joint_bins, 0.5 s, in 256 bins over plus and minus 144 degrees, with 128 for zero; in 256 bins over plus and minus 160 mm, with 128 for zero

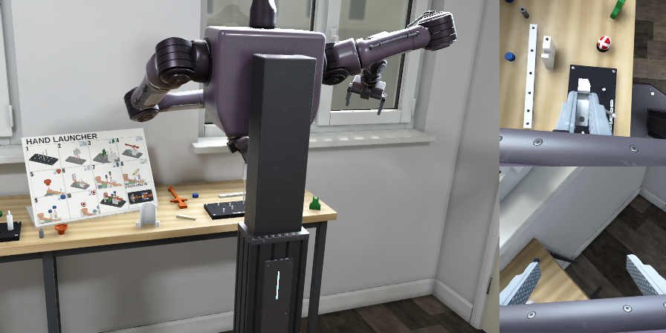R joints 53 126 -60 125 -48 -3 -38, 375 -548 381, 51 -23 -83, -62 -77 -17, 110. L joints 57 14 -78 89 -65 -21 -120, 411 -121 167, 0 -45 -89, -100 -2 1, 13. Torso joints 830. Base. Camera -1239 487 709, 90 -33 -30, -33 -94 5

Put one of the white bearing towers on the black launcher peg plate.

128 128 128 128 128 128 128 255 125 127 124 122 135 128 121 0 128 128 128 128
